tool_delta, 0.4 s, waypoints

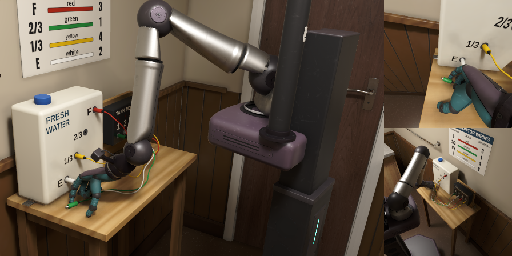R -264 606 936, -30 90 -33, -74 0 67, 46, tips 16 5 123, 15 90 124, 7 43 74, -10 40 66, -21 39 59. Base. Camera 1420, 3 35 94, 100 -8 0

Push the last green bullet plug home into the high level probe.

R502475495500500500501t496499500i500500500m500500500r500500500l500500499 B500500500
